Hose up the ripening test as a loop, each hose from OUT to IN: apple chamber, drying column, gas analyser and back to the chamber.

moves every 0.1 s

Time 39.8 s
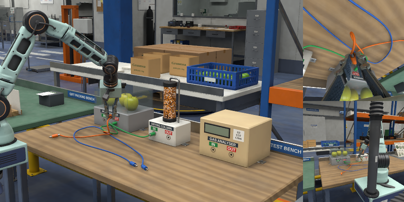C513 R454629725497589545400500493014e385521667

R557500475500527499500e511507502
R556500475500527499500e513509504
R557501475501526499500e516510503
R557502474501524499500
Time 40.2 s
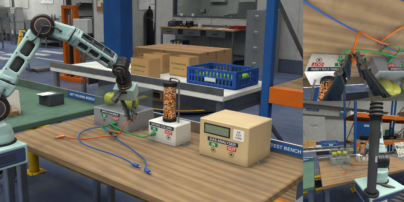C513 R478629714514589544405500532014e391525667

R556507475501523499500
R553514477500521498500
R541526482500519498500
R529535490500516499500
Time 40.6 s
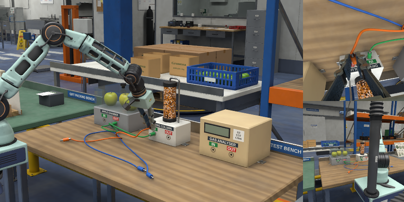C513 R499637706528588538419500559014e402533669

R521537500500512499500
R517532507500508499500
R515524512
R513517513
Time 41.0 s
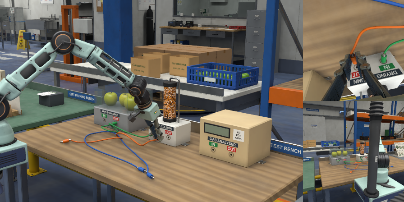C513 R507650709532588535426500567014e409542673

R507509509
hold
hold
hold
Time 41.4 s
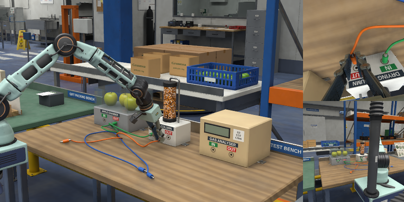C513 R508651710532588536425500567014e411544675

R503500501500501500500
R506500502
R506500504
R505500504
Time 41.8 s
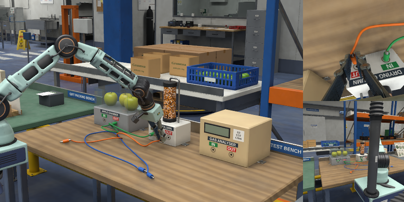C513 R510651712532588535426500567014e412546675

R504500504
R504500504
R504500504
R504500504
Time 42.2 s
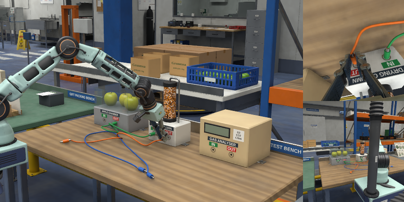C513 R512651713532588535426500567014e413547677

R503500504
R504500505
R504499504
hold
hold
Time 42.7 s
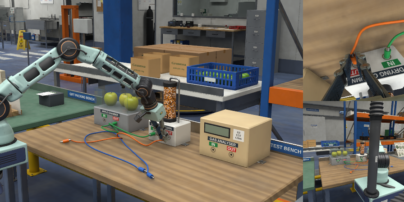C513 R512651714531588535426500567014e413549677

R506499506
R509499510
R511498514
R512498515
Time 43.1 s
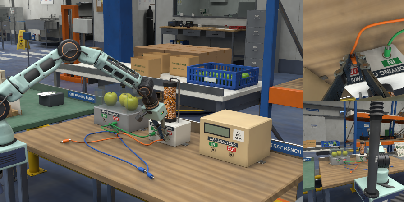C513 R513651715530589534426499567014e414551679

R513498517
R514498519502501497500
R514498519
R511498514e500503505
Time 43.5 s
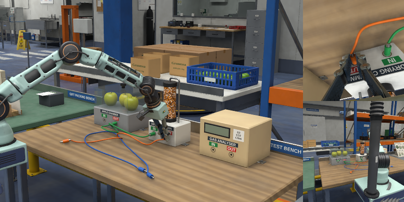C513 R514651717529590533426499567014e415553680

R507499508
R502500502
R499500499
R498500497
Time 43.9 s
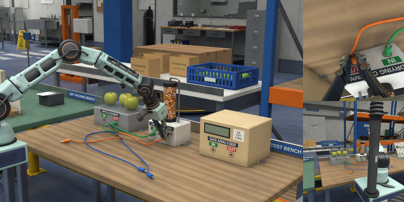C513 R514651717532588535426500567014e414551680

hold
hold
R499500499500500500517
R500499500
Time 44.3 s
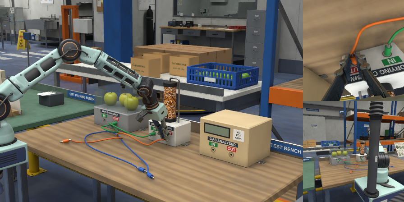C513 R514651716532588535426500567016e414550679

hold
hold
hold
hold
hold
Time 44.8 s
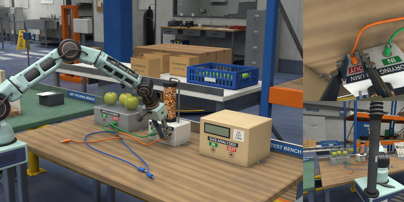C513 R514651716532588535426500568031e414550679

R496489495
R491476490500499500500
R486464487500493500500
R482461490499485501500
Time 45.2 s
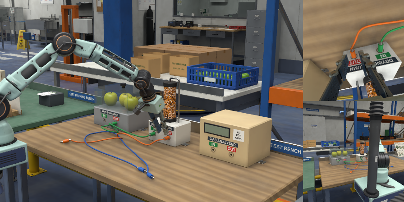C513 R509640712530588537422501562032e410544676

R471464497499478501500
R459471505499474501500
R452483509499472501500
R449493510499471501500
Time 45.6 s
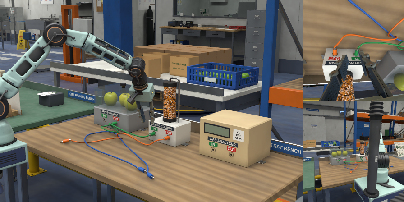C513 R491629714514589544404501527032e403534669

R450499509499471501500e489491496
R452500509499470501500
R453500510498470501500
R454500509498471501500
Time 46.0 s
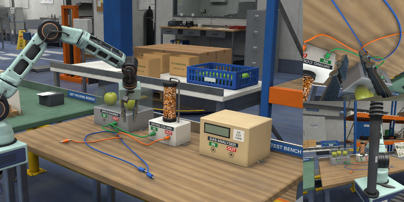C513 R471629718494590543401501484032e398530667

R455500509499471501500
R456501508499471501500
R458500507499471501500
R456500508499471500500
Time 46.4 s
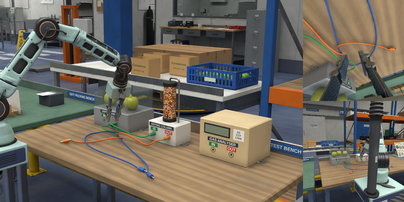C513 R451629722477591535418500443032e395528668

R457500508499472500500
R456500508499471500500
R456500507499471500500
R456500507499472499500
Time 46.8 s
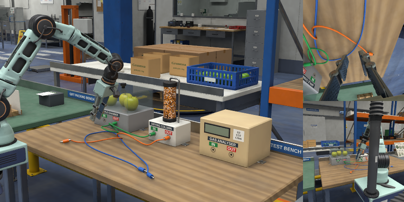C513 R432629725466592520450500414032e390525670

R453500508499472499500
R452503509500472500500
R452509508500472500500
R455517508500474499500
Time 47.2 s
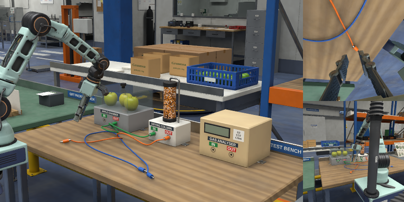C513 R411632729462592504490500401032e384523673

R465524506500478499500e495502515
R474529504500482500500
R482529503500486500500
R488525501500490500500
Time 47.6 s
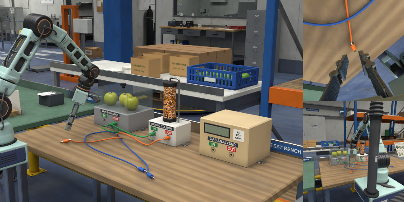C513 R400644731463593494516500401032e384525679

R495514500500495500500
hold
R500500501
hold
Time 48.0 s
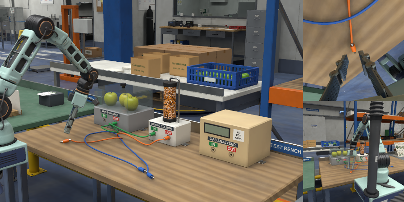C513 R400647731463593493519500402032e385526681

R500500500
hold
R500503499500500499500
R500511499501500497500
R500518499501500496500
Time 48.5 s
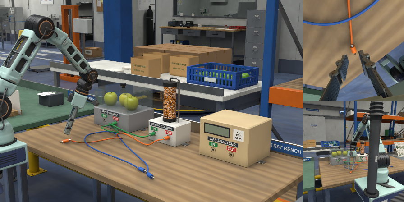C513 R400649731465593493519500402032e385526681

R500522498501500496500
R500522499501501496500
R501518499
R500511500
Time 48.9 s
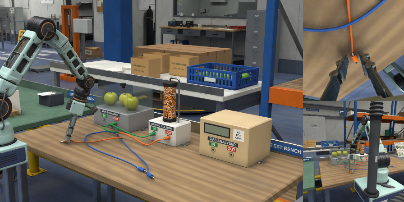C513 R400658730470595495518500402032e386528683

R500505500
hold
R500500500
hold
R500501500
R500503500
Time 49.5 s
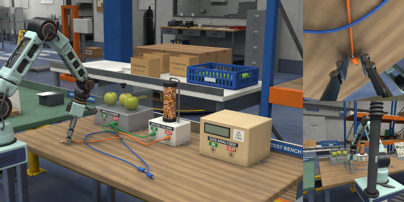C513 R400659730470595495518500402032e387529684

hold
R500504500
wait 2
R500502500
R500501500499500500490
R500501500499500500490
R500501500500500500469
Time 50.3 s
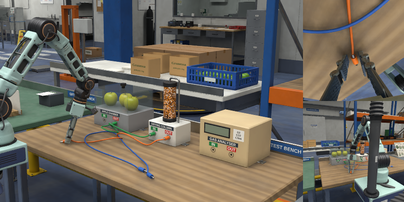C513 R400659730470595495518500402024e387529684

hold
hold
hold
R500499500
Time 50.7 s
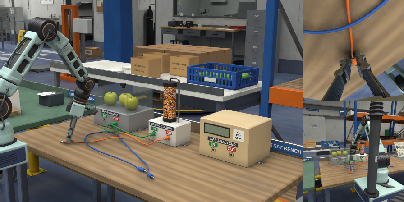C513 R400659730470595495518500402014e387529684

R500492500
R500484500
R500478500
R500476500
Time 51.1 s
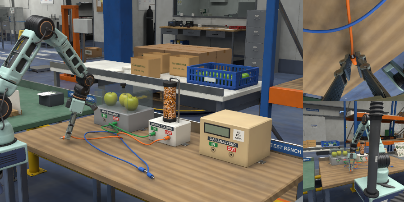C513 R400653730470595495518500402014e384526681

R500478500
R500483500
R500490500
hold
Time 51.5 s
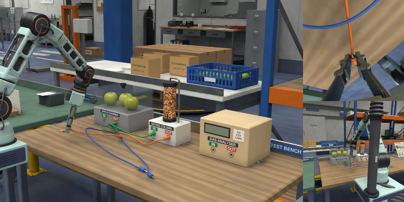C513 R400646730470595495518500402014e381524678

hold
hold
B500499500
B500495500
R500500500 B500490500
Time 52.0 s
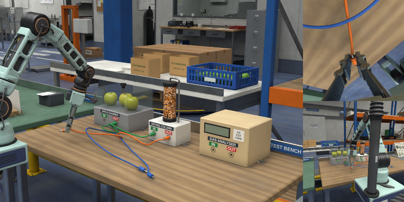C513 R400646730470595495518500402014e382524678

B500485500
B500480500
B500476500
B500472500
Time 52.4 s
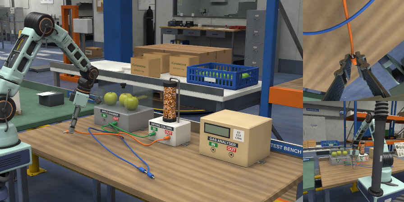C513 R406646724470595495518500402014e388524673

B500469500
B500466501
B500464501
B500464500
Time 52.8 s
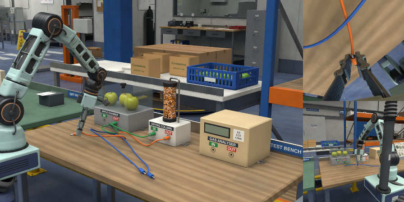C513 R417646715470595495518500402014e399524663

B500464500
B501464500
B501465500
B500468500
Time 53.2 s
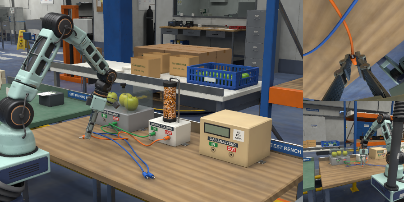C513 R429646704470595495518500402014e411524653

B500471500
B500474500
B500478500
B500482501
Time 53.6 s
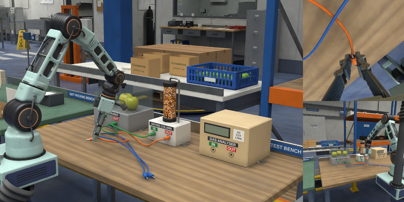C513 R438646696470595495518500402014e420524645

B500487501
B500493500
hold
hold
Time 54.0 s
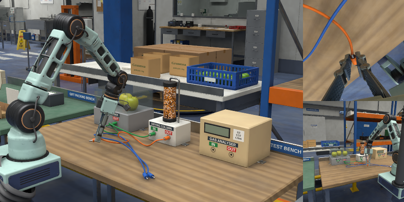C513 R440646694470595495518500402014e422524642

hold
hold
R501498500
R504488499500503500500
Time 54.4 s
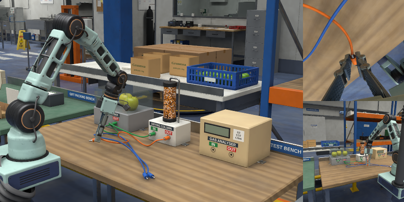C513 R440645694470595495518500402014e422524642

R510477497500506500500
R520469494500512501500
R529469491500518502500
R541475488500524503500
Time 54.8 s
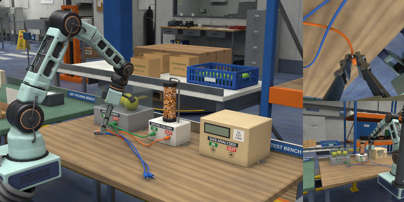C513 R448633692468595500501500400014e420521637

R548484486500528503500
R550493486500530503500
R549498486500530502500
R547501486500529502500
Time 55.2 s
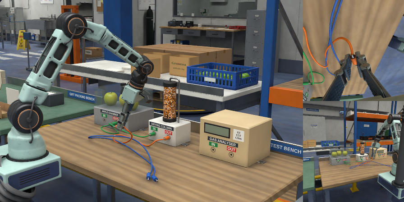C513 R469629685467593515458500409014e427523633

R545501486501529501500
R544500487501530501500
R543500488501530501500
R542501488502529501500
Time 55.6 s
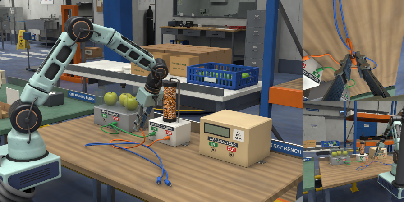C513 R489629680474592530423499436014e434526630

R543500487502530500500
R543500487502529500500
R541500488502528500500
R543500487502529500500
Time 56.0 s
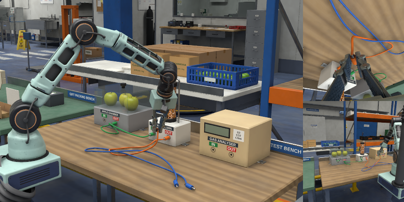C513 R507629674489590542403499475014e438528627

R543500487502529499500
R545501486502529499500e506505502
R546501486502529499500
R548506486502529498500
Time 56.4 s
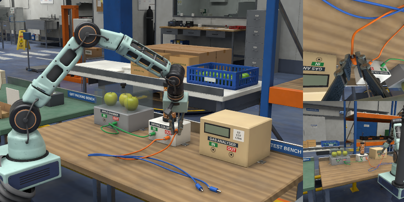C513 R527629668508588546402499519014e442531627

R549512485502530498500
R541525488501527498500
R532536492501524498500
R524539500501520498500
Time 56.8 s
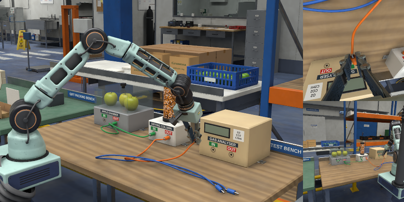C513 R545639663528587541418499557014e449537629

R519533508500513498500
R516526514500507499500
R513518514500502499500
R508509508
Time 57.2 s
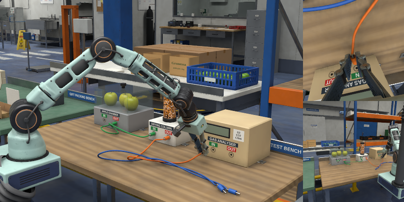C513 R553651667534586538426500567014e454545634

hold
hold
hold
R500501500
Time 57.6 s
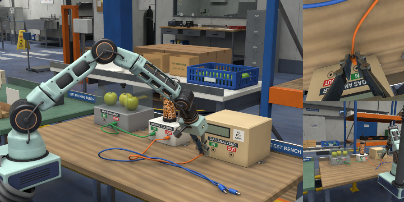C513 R553652668534586538426500567014e455546634

hold
R504501502500501500500
R508501505
R508501506
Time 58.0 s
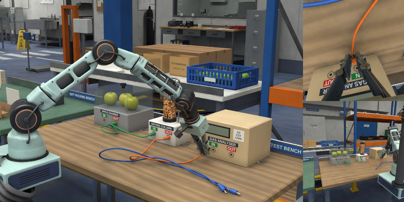C513 R555652669534586538426500568014e456548635

R506500506
R505500505
R504500504
R504500503
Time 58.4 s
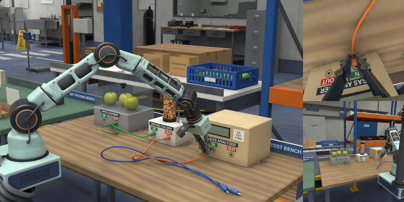C513 R557652671534586538426500568014e457550636

R504500504
R504500505
R504500505
hold
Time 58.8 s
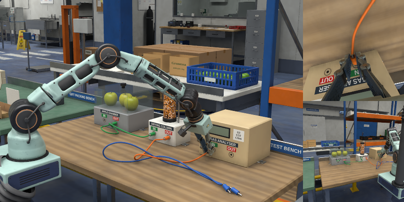C513 R558652672534586537426500568014e457551637

hold
hold
R505500507
R508500511
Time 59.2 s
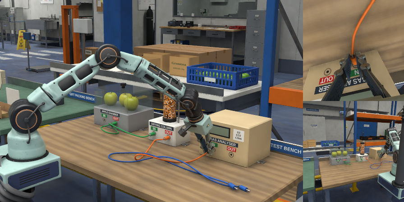C513 R559652673534586537426500568014e458552638

R511500515
R511499516
R512499518
R513499519
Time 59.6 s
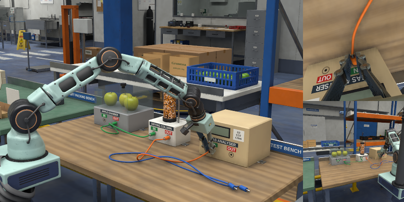C513 R560652675532587536426499568014e459555640

hold
R511499516
R506500510502501497500
R502501504
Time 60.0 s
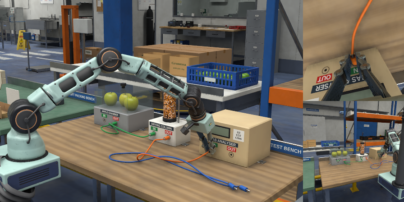C513 R560652675533587536426500568014e459554640

R499501501e497495500
R498501499e498496500
R498501499
hold
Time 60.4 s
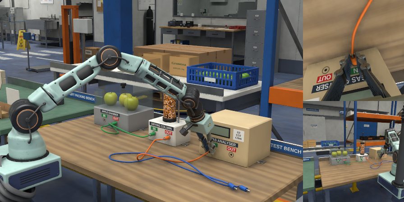C513 R560652675535586537427500568014e458553640

R498501499
hold
R498501499500500501517
R499501500
